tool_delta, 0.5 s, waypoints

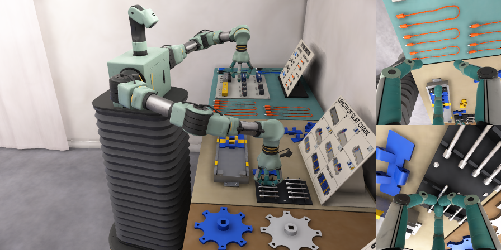R 280 794 1025, -1 100 0, -13 0 -99, 3, tips 0 -12 133, 6 5 133, -7 5 133. L 269 592 1726, -1 100 0, 97 0 25, 71, tips 0 44 146, 38 -22 146, -37 -21 146. Base. Camera 807, -2 45 89, 100 4 0

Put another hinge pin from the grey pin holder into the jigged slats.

R471451434500500500497t500504498i495496497m504496497 L500500500500500500501t500500500i500500500m500500500 B500500500
